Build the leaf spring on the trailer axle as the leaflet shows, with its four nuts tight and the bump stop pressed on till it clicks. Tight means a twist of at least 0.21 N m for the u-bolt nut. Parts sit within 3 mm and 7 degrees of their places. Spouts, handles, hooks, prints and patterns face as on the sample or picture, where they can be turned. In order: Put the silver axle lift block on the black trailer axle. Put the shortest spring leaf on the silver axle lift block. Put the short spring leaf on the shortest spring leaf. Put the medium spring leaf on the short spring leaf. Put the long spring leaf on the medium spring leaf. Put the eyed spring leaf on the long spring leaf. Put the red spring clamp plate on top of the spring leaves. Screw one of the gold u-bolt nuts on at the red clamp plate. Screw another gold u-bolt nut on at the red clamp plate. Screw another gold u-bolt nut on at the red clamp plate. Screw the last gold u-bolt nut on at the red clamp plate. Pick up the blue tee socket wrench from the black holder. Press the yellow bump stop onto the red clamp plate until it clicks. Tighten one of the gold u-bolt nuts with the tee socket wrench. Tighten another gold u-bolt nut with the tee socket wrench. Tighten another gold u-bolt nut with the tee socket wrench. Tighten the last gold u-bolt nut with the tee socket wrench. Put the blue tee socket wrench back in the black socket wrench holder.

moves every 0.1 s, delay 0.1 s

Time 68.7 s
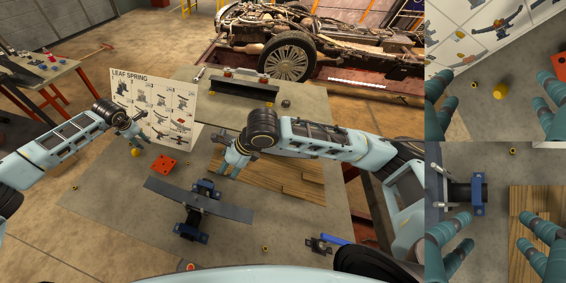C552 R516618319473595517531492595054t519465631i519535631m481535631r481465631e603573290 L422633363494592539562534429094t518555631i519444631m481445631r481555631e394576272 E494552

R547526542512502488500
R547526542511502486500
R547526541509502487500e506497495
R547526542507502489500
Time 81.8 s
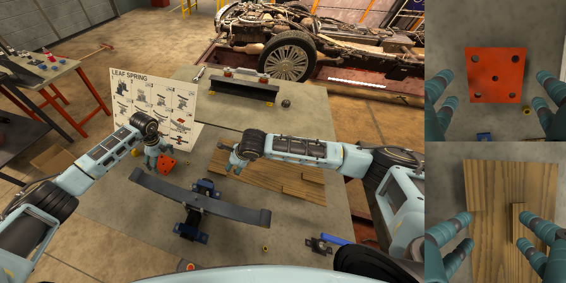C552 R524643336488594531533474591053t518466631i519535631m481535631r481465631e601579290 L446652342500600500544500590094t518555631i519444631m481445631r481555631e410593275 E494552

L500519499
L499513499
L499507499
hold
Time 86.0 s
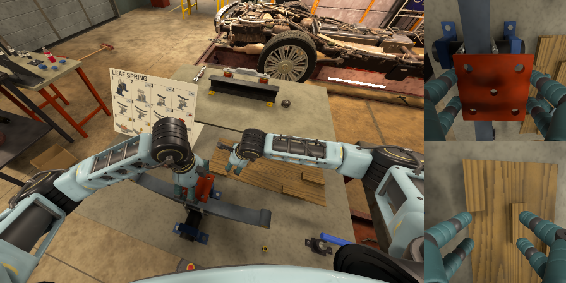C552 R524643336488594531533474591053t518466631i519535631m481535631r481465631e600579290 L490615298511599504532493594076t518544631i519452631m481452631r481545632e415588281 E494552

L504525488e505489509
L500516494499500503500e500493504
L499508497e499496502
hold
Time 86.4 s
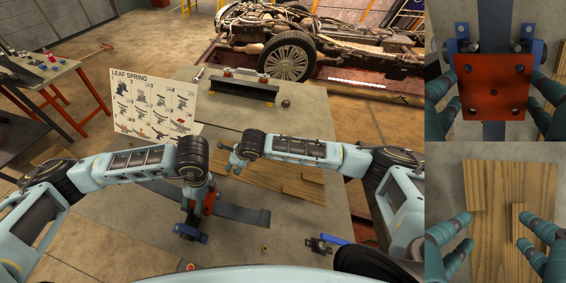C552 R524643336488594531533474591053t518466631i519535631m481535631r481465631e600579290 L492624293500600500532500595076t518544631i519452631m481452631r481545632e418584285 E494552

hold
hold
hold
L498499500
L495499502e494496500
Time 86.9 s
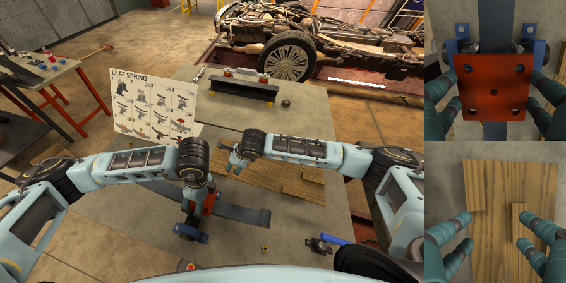C552 R524643336488594531533474591053t518466631i519535631m481535631r481465631e600579290 L492625293500600500532500595076t518544631i519452631m481452631r481545632e418583286 E494552

L494500502500500499500e492493500
L493500502e491492500
L493500502499501499500e491493499
L493499502e492493499
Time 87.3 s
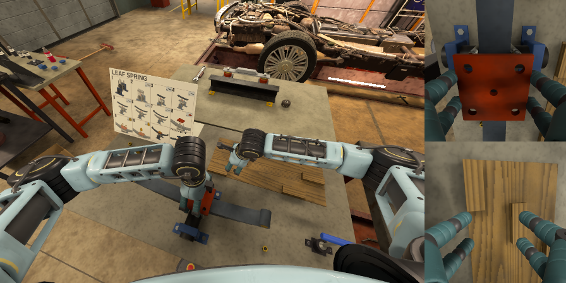C552 R524643336488594531533474591053t518466631i519535631m481535631r481465631e600579290 L491625294501600500532500595076t518544631i519452631m481452631r481545632e415582286 E494552

L494500502e493494499
L496502501e495497499
L497504500e497499499
L499505499
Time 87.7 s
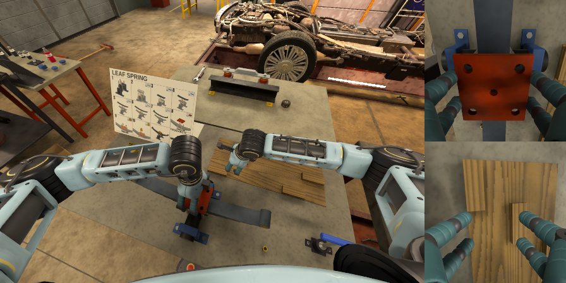C552 R524643336488594531533474591053t518466631i519535631m481535631r481465631e600579290 L489626295501600499533501594076t518544631i519452631m481452631r481545632e413580285 E494552

L500505499
L500506499
L500506499
L499506499
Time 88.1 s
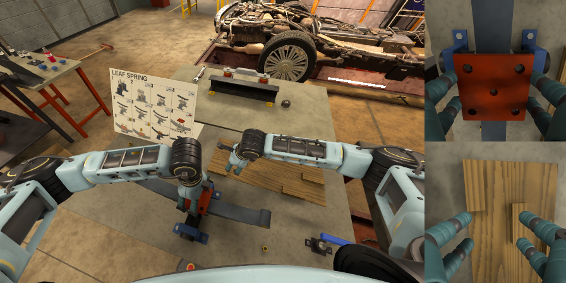C552 R524643336488594531533474591053t518466631i519535631m481535631r481465631e600579290 L489629295501600499533501594076t518544631i519452631m481452631r481545632e413581285 E494552

L499505499
L499505499
L500506499
L500506499
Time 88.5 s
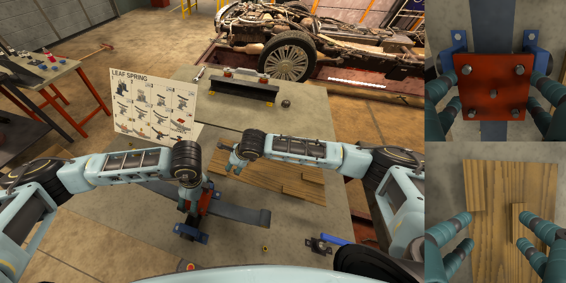C552 R524643336488594531533474591053t518466631i519535631m481535631r481465631e600579290 L489631295501600499533501594076t518544631i519452631m481452631r481545632e413581284 E494552

L500505498
hold
hold
hold
Rt500505500i500495500m500495500r500505500 L500499499t500476497i500538494m500538494r500465493
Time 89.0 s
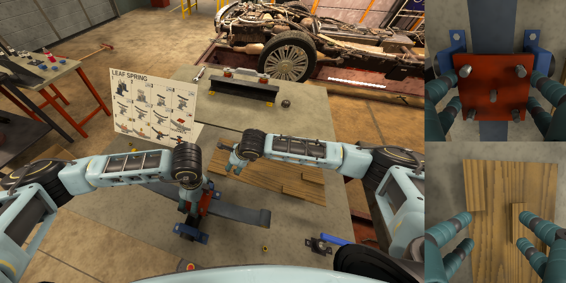C552 R524643336488594531533474591053t518466631i519535631m481535631r481465631e600579290 L489633295501600499533501594076t518544631i519452631m481452631r481545632e413582284 E494552

Rt500512500i500488500m500488500r500512500 L500500499t500491500i500515500m500515500r500486500
Rt500512500i500488500m500488500r500512500 L500499499t500501500i500499500m500499500r500501500
R499499499t500503499i500495499m500495499r500505499 L500498499t500503500i500497500m500497500r500503500
R493499501501494498500t500513496i500479493m500479493r500521493 L500492499t500505500i500496500m500496500r500505500
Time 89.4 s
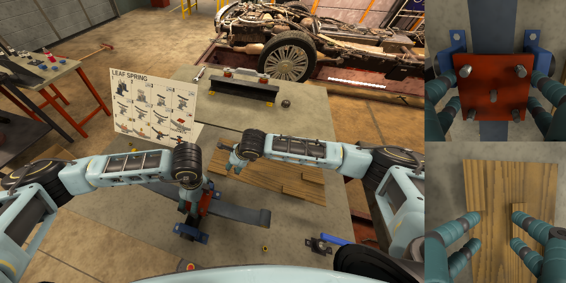C552 R524643336488594531533474591033t518477631i519525631m481525631r481475631e600579290 L489633295501600499533501594080t518546631i519450631m481450631r481546632e413582284 E494552

R486499502502486496500t500505499i500492498m500492498r500507498e489497510 L500484499t500511500i500492500m500491500r500509500
R476498505504475493500t500515496i500478492m500478492r500522492e482495516 L499473499500500499500t500509500m500493500
R469498507505465491500t500496502i500507503m500507503r500493503 L497463500501500497500t500505500i500498500m500498500r500505500
R465498508506459489500i500509504 L493456500502500491500
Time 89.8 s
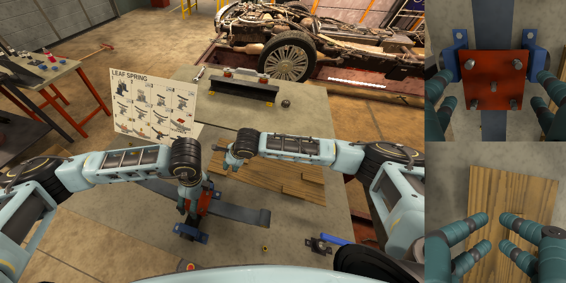C552 R519643337487594532514470594006t518487628i519509626m481509626r481491626e597578292 L489626295502600499533500594097t518556631i519443631m481443631r481554632e413581285 E494552

R465498507507456488500t500492503r500488505 L487452502502500485500t500499500i500502500
R466498506508455488500 L477454504502500481500
R467498506508454488500 L467459506501500480500
R469498506508454487500e474489515 L454471510501500484500
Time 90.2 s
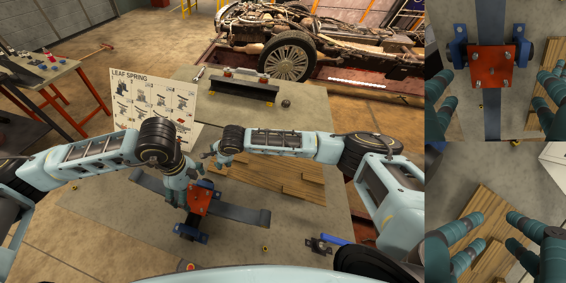C552 R507642340484594531462465586025t518479631i519520631m481520631r481480631e588577298 L484611296518598501532493594095t518555631i519445631m481444631r481555632e404576281 E494552

R470498506509455487500e474488514 L443482513502500490500
R471499506509455487500e472489513 L436493513503500496500
R471500506509455487500e473490511 L433500510504499500500
R471501506509455488500e471491510 L433505505504499502500
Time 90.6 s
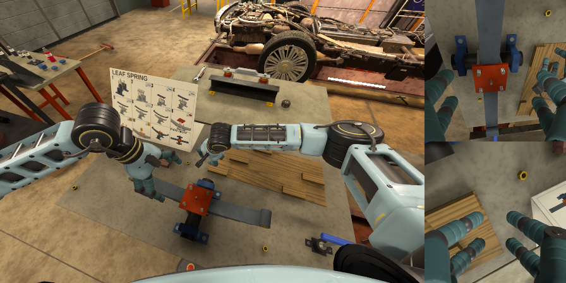C552 R497642342481593531420467550025t518479631i519521631m481521631r481479631e580573303 L466605300530595503531487594094t518555631i519445631m481444631r481555632e386570264 E494552

R472501506510455488500 L432506500504499502500
R471503506510455488500 L432506493504499502500
R471504506510455488500 L433507487504499503500
R470507506510455488500 L435509481504499503500
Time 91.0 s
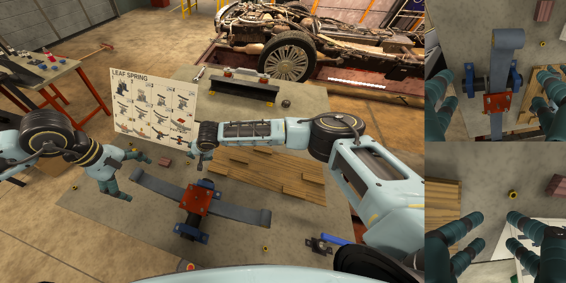C552 R487643345478593531403478499025t518479631i519521631m481521631r481479631e571570306 L443607300529595508530483594094t518555631i519445631m481445631r481555632e376561243 E494552

R470511506510454489500 L438513478504499503500
R472517507510456490500 L444524478505499504500
R475523506510459491500 L452536480505499505500
R483523504508470493500 L463549483506499507500
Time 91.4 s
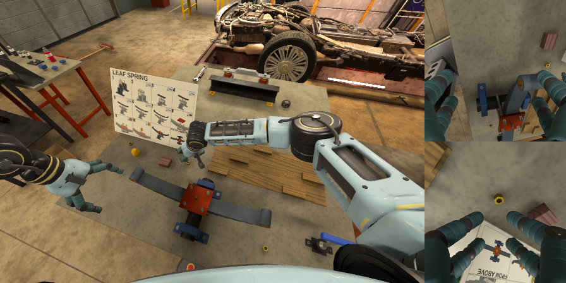C552 R477648348475592529415493448025t518479631i519521631m481521631r481479631e560570307 L422614294526596513530479593094t518555631i519445631m481445631r481555632e375546221 E494552

R491520501505482496500 L473557487507498509500
R498513500e491504498 L483559490507499509500
L492556493506499507500
L498544496
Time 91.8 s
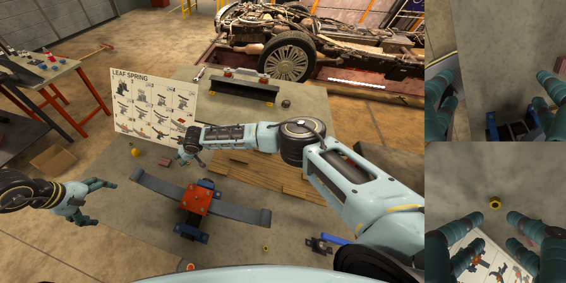C552 R473654348473592528428500431025t518479631i519521631m481521631r481479631e554573306 L413633291517596521530475592094t518555631i519445631m481445631r481555632e377542217 E494552

L501531497
L501517498501500501500
hold
hold
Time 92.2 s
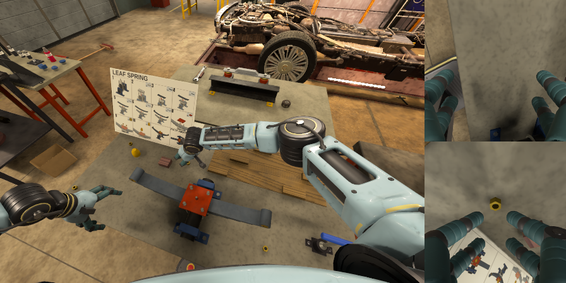C552 R473655348473592528428500431025t518479631i519521631m481521631r481479631e553573306 L412643290515596523531473591094t518555631i519445631m481445631r481555632e375546221 E494552

hold
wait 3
L502499500
hold
R502499499
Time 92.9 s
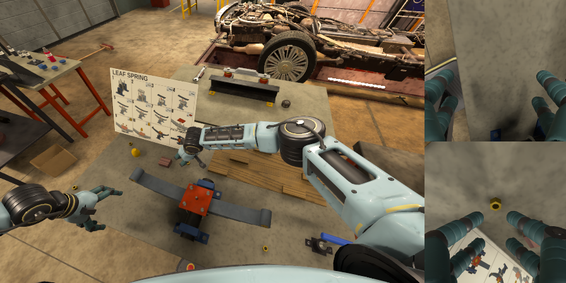C552 R473655348473592528428500431025t518479631i519521631m481521631r481479631e553573306 L412643290515596523531473591094t518555631i519445631m481445631r481555632e375547221 E494552

hold
hold
hold
R498506501
R496513504
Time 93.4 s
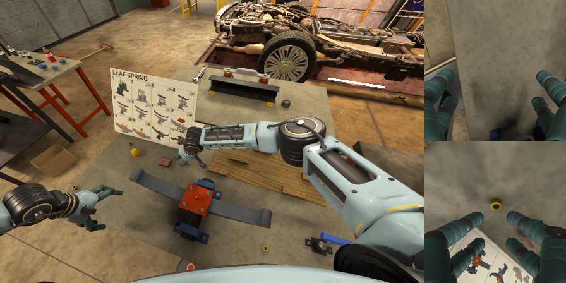C552 R473654348473592528428500431025t518479631i519521631m481521631r481479631e554573306 L412643290515596523531473591094t518555631i519445631m481445631r481555632e375547221 E494552

R495518505
R495519505
R497515503
R499511501
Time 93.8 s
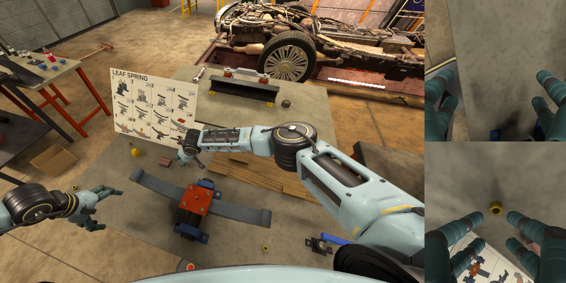C552 R472660350473592528428500431025t518479631i519521631m481521631r481479631e549577304 L412643290515596523531473591094t518555631i519445631m481445631r481555632e375547221 E494552

hold
hold
hold
hold
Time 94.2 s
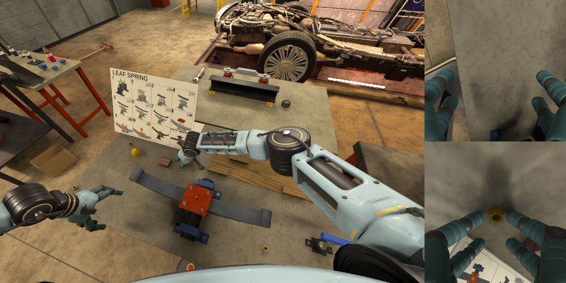C552 R471663351473592528428500431025t518479631i519521631m481521631r481479631e548579303 L412643290515596523531473591094t518555631i519445631m481445631r481555632e375547221 E494552

Rt500505500i500495500m500495500r500505500
hold
Rt500505500i500494500m500495500r500505500
Rt500505500i500494500m500495500r500505500
Rt500501500i500498500m500499500r500501500
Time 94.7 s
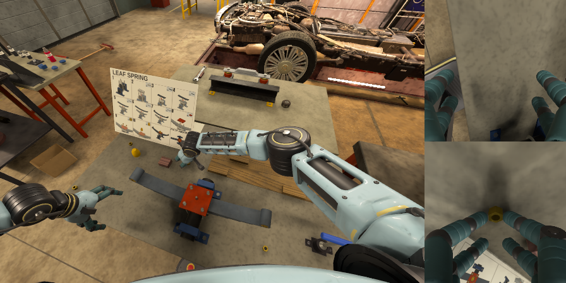C552 R471663351473592528428500431016t518484631i519516631m481516631r481484631e548579303 L412643290515596523531473591094t518555631i519445631m481445631r481555632e375547221 E494552

Rt500504499i500494498m500495498r500506498
Rt500506497i500489495m500491496r500510496
Rt500507497i500488495m500490496r500510496
R501496499t500504498i500493497m500497499r500503498
